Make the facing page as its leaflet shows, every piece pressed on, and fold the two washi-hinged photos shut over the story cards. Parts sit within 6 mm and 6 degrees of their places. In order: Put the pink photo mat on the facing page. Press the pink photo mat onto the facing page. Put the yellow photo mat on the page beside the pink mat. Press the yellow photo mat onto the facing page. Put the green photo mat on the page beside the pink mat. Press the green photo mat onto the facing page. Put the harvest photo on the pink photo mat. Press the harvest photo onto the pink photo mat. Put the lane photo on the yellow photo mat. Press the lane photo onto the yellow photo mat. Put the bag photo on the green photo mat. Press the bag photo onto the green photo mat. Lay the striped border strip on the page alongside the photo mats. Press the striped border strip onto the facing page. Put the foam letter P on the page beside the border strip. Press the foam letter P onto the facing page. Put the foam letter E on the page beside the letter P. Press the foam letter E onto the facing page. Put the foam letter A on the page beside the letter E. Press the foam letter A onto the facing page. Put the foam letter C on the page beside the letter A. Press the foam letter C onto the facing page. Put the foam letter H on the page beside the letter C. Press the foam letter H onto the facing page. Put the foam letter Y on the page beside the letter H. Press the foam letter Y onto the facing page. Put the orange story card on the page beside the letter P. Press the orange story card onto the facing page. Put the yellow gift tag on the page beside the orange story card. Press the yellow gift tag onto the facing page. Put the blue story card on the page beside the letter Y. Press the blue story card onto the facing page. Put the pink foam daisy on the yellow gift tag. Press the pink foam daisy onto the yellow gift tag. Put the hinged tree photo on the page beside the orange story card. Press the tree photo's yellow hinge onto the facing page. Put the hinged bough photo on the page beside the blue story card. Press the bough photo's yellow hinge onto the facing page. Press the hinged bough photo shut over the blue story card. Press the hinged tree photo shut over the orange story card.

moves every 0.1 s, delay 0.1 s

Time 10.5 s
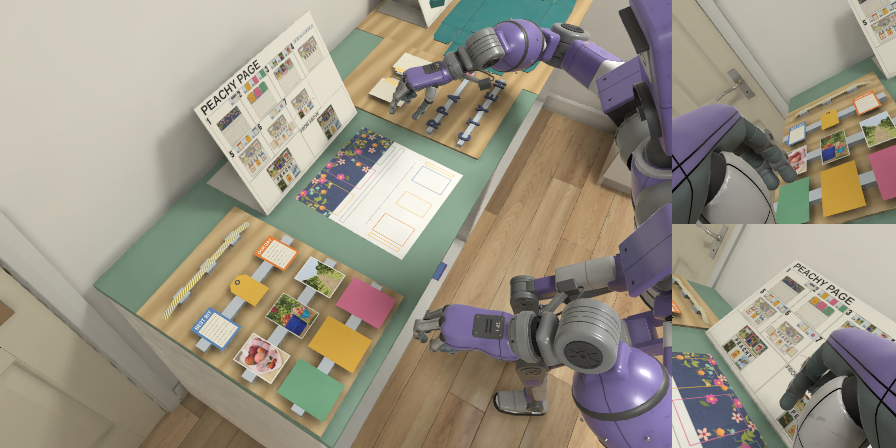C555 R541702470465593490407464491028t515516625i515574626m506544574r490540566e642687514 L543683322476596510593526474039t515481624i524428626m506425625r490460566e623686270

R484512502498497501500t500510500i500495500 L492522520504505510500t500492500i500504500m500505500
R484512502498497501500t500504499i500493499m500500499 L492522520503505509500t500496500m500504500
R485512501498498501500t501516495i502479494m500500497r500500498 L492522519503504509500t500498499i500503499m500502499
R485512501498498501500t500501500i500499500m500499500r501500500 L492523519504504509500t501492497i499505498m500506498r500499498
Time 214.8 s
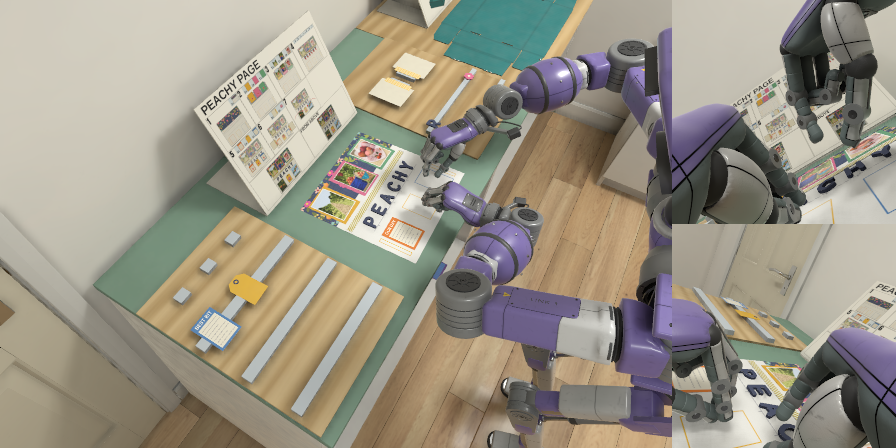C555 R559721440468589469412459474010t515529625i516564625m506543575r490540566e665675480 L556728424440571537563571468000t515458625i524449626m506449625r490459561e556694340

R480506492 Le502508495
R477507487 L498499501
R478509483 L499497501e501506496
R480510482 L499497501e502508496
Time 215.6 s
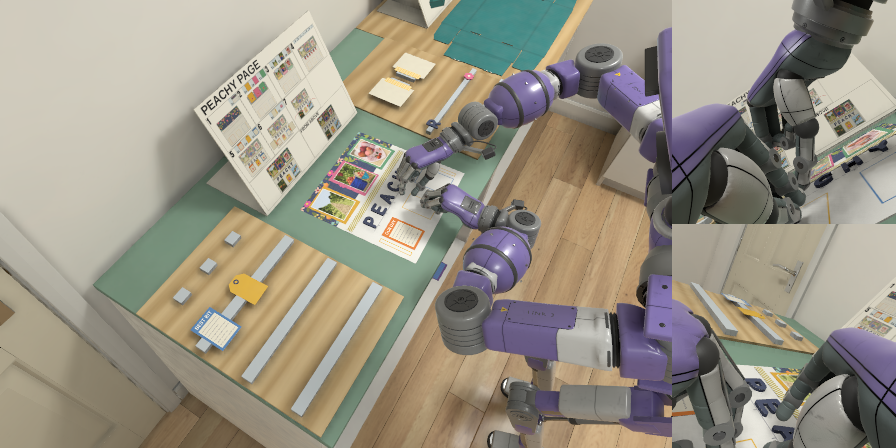C555 R544728430468589469412460474010t515529625i516564625m506543575r490540566e648677478 L556730424440570538563571468000t515458625i524449626m506449625r490459561e558700336

R500510500500501500500
R500508500
R500505500
hold
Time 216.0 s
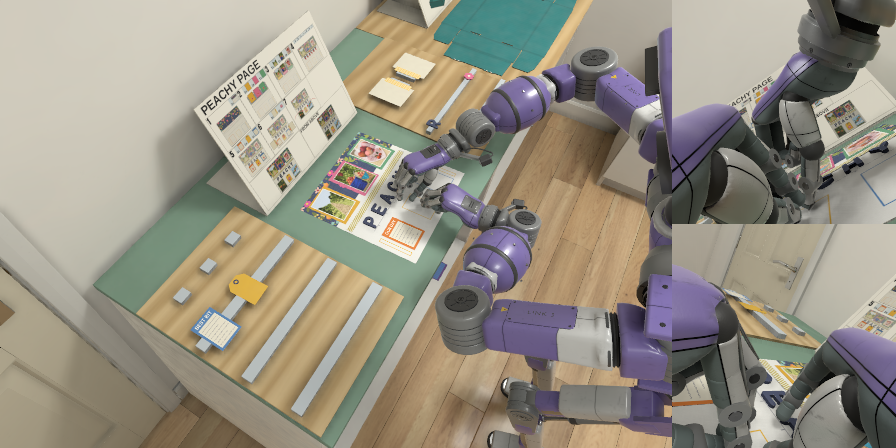C555 R543731430468589469412459475009t515530625i516564625m506543575r490540566e646679477 L556730424440570538563571468000t515458625i524449626m506449625r490459561e558700336

Rt500499500 Lt500499499i500499500m500499500r500501501
R500502500 L499500501t500505499i501493500m500494500r500501503
Rt500498500 Lt500509500i501490500m500491500r500501504
Li500490500m500492500
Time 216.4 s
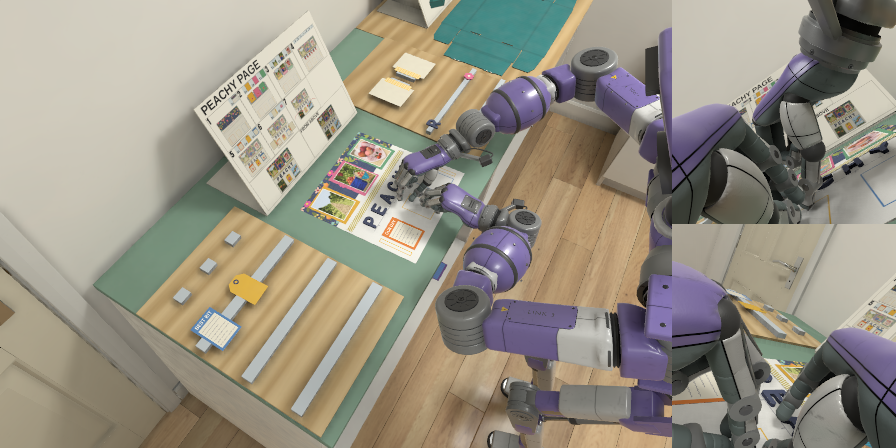C555 R544732430468589469412459475008t515531624i516564625m506543575r490540566e647679477 L556730424440570538563571468000t515460624i524446626m506445625r490460564e558700337

Li500495500r500500502
Rt500497501 Lt500502500
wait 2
L501499499
Rt500496501 L503498498
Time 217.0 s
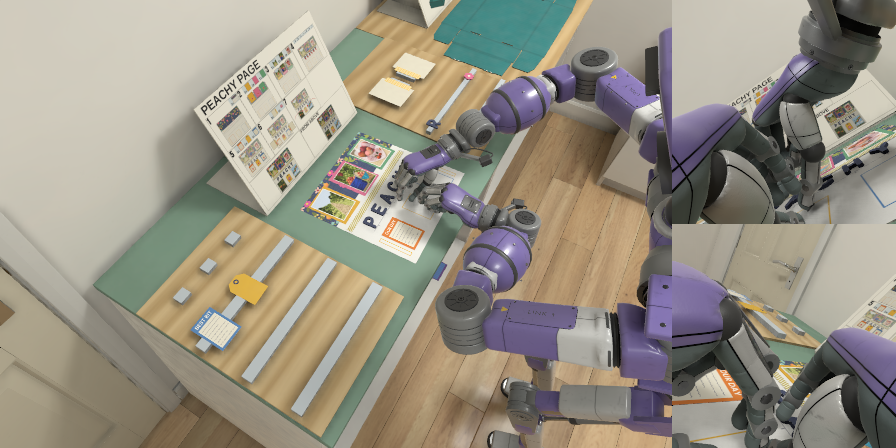C555 R544732430467589469412459475008t515530624i516564625m506543575r490540566e647679477 L556730424440570538563571468013t515467624i524439626m506439625r490460566e558700337

L506498496
L509498495t500501500i500499500m500499500e503508497
L513495493e505513495
Rt500496501 L515492491t500501500e506514495
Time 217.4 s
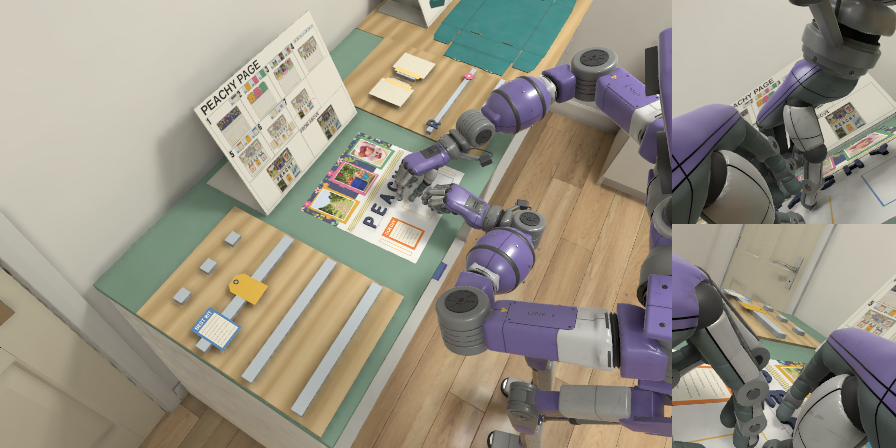C555 R543732430467589469412459475009t515530624i516564625m506543575r490540566e647679477 L558729423440570538563571468014t515467624i524439626m506439625r490460566e558701336

L510494494t500501500e504509497
hold
Rt500495500
hold
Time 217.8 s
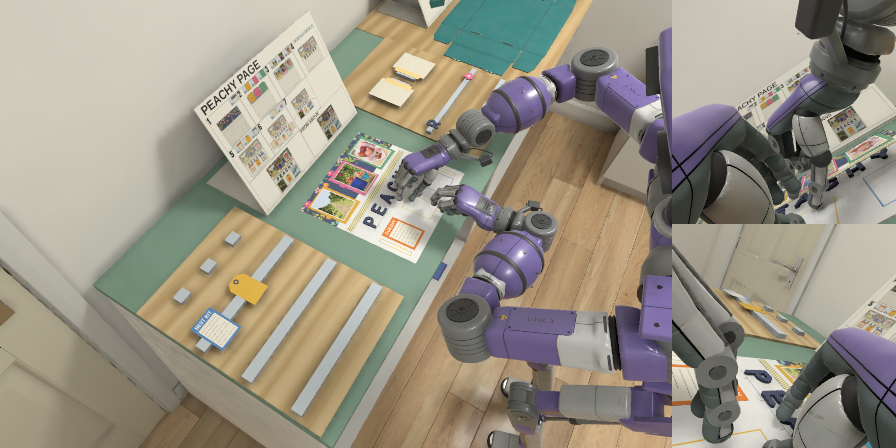C555 R543732430467589469412459475009t515530624i516564625m506543575r490540566e646679477 L562727420440570538563571468015t515469624i524438626m506438625r490460566e560705335

Rt500495501
hold
hold
Rt500495501
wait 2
R513488509 L493491496t500502500i500498500m500498500e499504490
R527475518 L483483490e494500479
R536472523t499500500 L470482482e487490468
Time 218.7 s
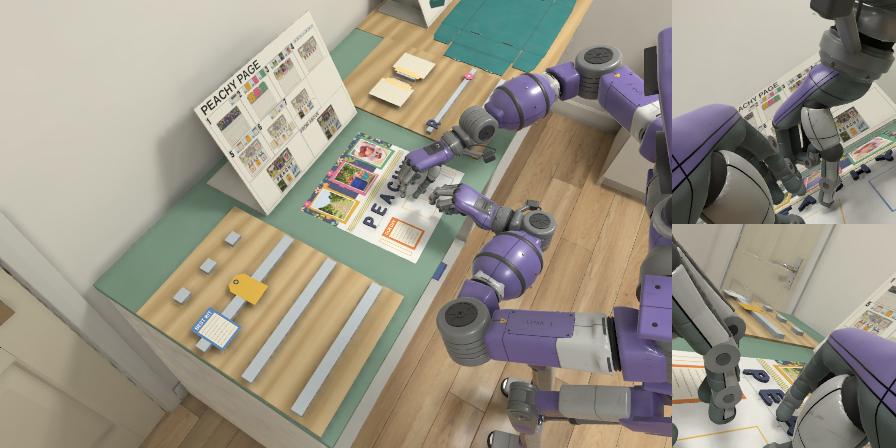C555 R547728432468589469412460475013t515526625i516564625m506543575r490540566e649678478 L560724419440570538563571468018t515470624i524437626m506437625r490460566e560706333

R536480523t500503499 L461485477e483483460
R524489515 L454488473499501500500e484480454
L452491472e488479452
R501499500t500501500 L452493472e493480453
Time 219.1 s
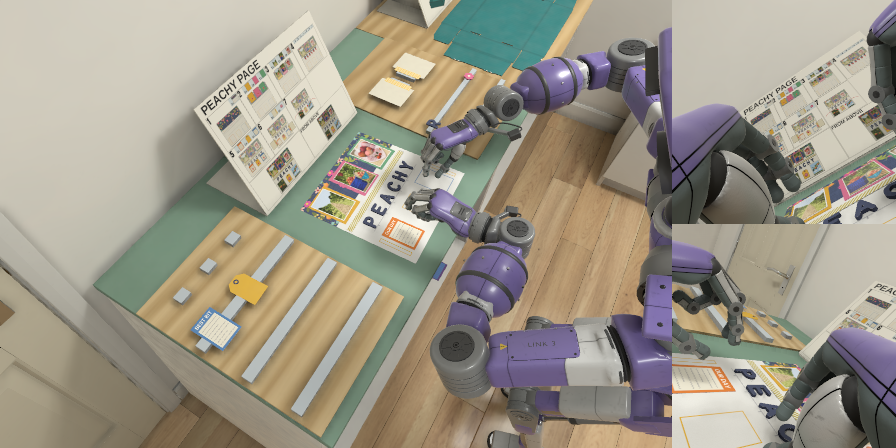C555 R559721440467589469412459475011t515528624i516564625m506543575r490540566e665674480 L544718409440571538563571467019t515471624i524436626m506436625r490460566e554700318

L453494472500500501500e497481456
L455496473e500483460
L453496472e502483461
L454498472499501500500e504484465
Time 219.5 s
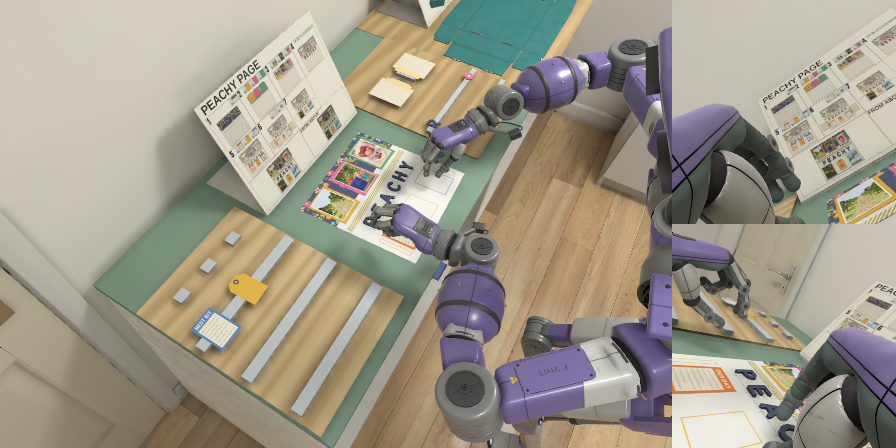C555 R559721440468589469412459475010t515529624i516564625m506543575r490540566e665674480 L524716398440570538562571467019t515471624i524436626m506436625r490460566e552692299

L453498472e505486469
L452498472e506488473
L453498473e506490478
L453499472e506491481
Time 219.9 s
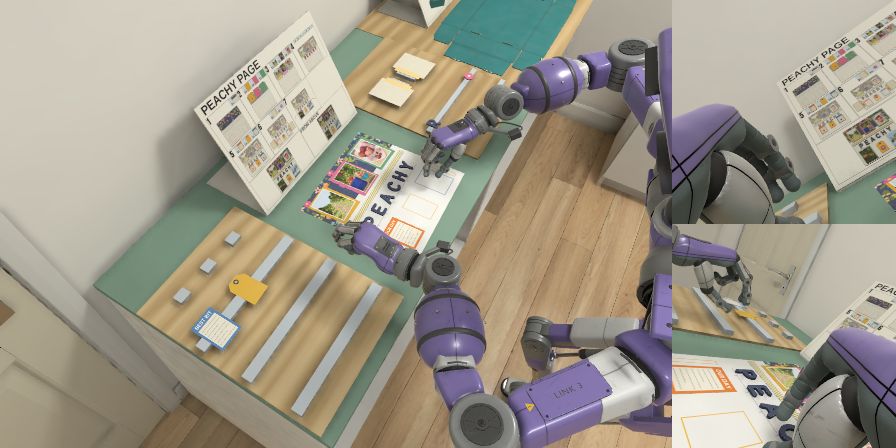C555 R559721440468589469412459475010t515529624i516564625m506543575r490540566e665674480 L504715386440571537562571465019t515471624i524436626m506436625r490460566e554686286

L454501472499501501500e505493485
L454501472e503494490
L454501473
L453503472
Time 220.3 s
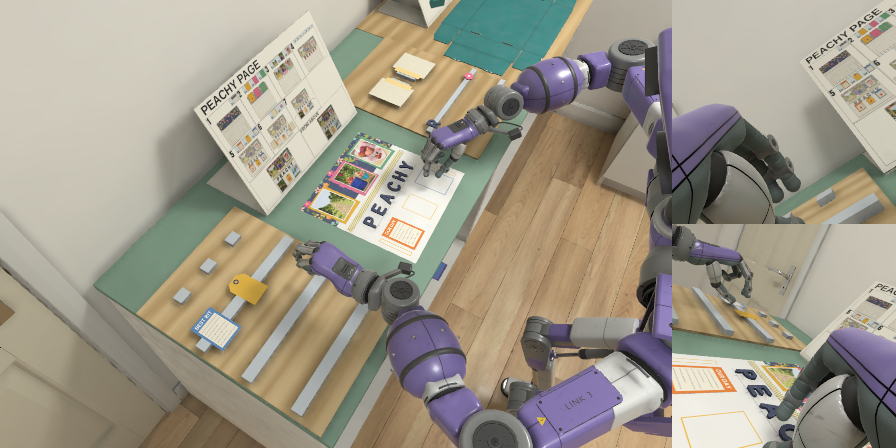C555 R559721440468589469412459475010t515529624i516564625m506543575r490540566e665674480 L484716374440571537561571464019t515471624i524436626m506436625r490460566e556682279

L455504473499500500500
L463506477
L471507483
L484506491
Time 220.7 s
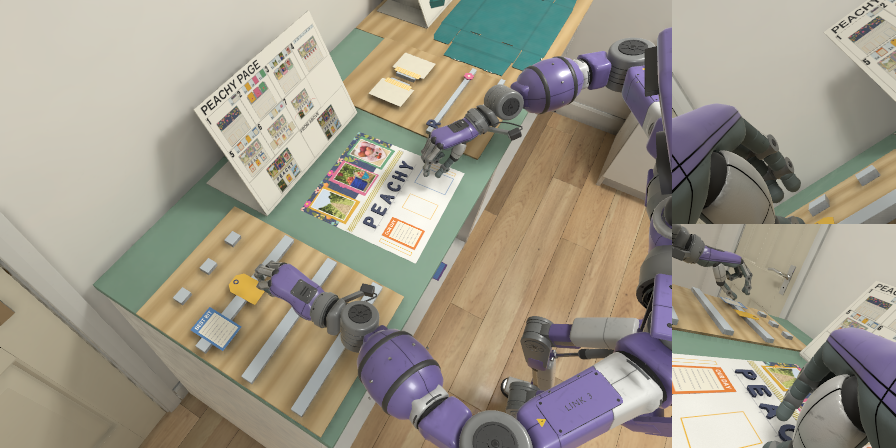C555 R559721440468589469412459475010t515529624i516564625m506543575r490540566e665674480 L467718363440571537561570463019t515471624i524436626m506436625r490460566e556683279

L494502497500500501500
hold
hold
L487504509498500496500
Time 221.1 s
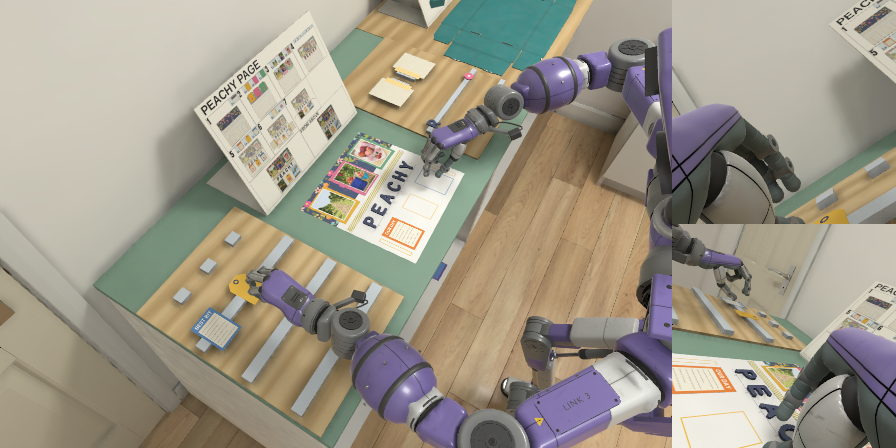C555 R559721440468589469412459475010t515529624i516564625m506543575r490540566e665674480 L464718362440571537560571463019t515471624i524436626m506436625r490460566e556685281

L474508517495500491500
L469511521494501490500
L473513517494500491500
L483513510496500494500
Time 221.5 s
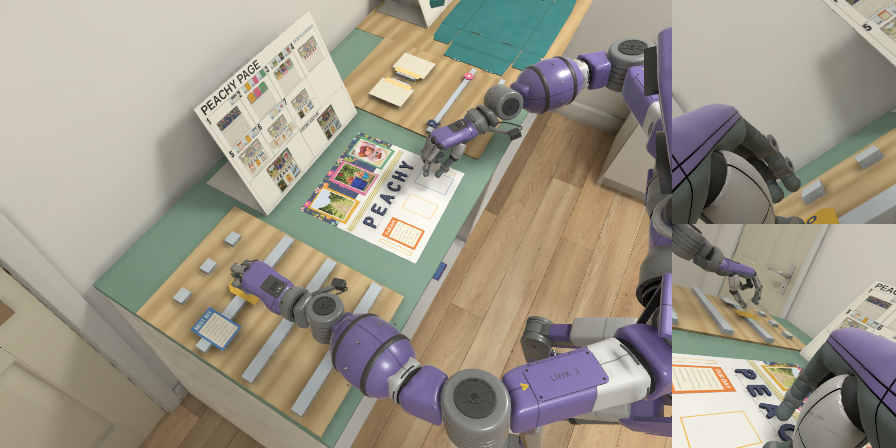C555 R559721440468589469412460475010t515529624i516564625m506543575r490540566e665674480 L455723368449579533567561458020t515471624i524436626m506436625r490460566e551680293

L493509503
L500507499
hold
L500496500
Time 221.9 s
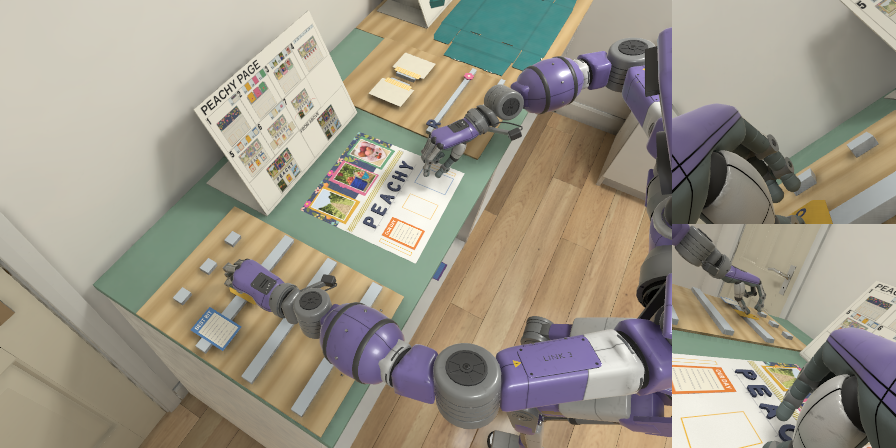C555 R559721440468589469412459475010t515529624i516564625m506543575r490540566e665674480 L452726369452582531570558457018t515469624i524436626m506436625r490460566e549679302

L501491499500499501500
L510485494502498504500e504495478
L521484488504497507500e509505462
L528485484506497510500e515514455
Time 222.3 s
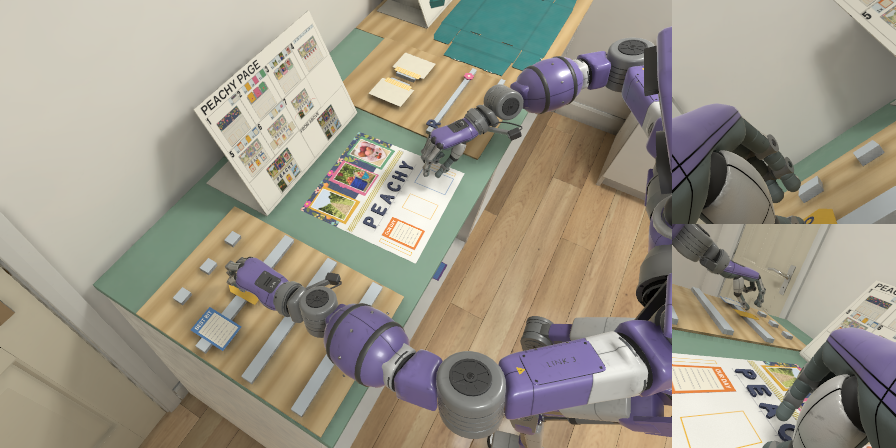C555 R559721440468589469412459475010t515529624i516564625m506543575r490540566e665674480 L455722368448579531568561459019t515470624i524436626m506436625r490460566e549677298

L528491484506497510500
L518495490504498507500
hold
L500500500
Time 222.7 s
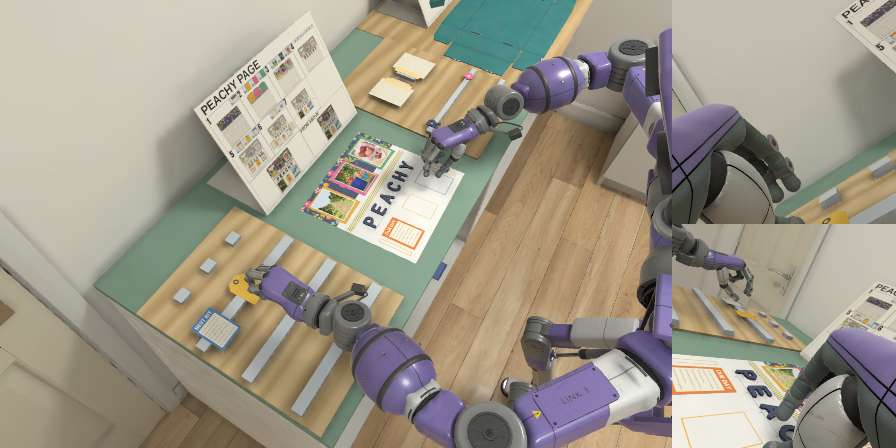C555 R559721440468589469412459475010t515529624i516564625m506543575r490540566e665674480 L463718363438571534562571466019t515470624i524436626m506436625r490460566e555683283

hold
L500502499501500500500
L499512500505500498500
L498522500509500496500
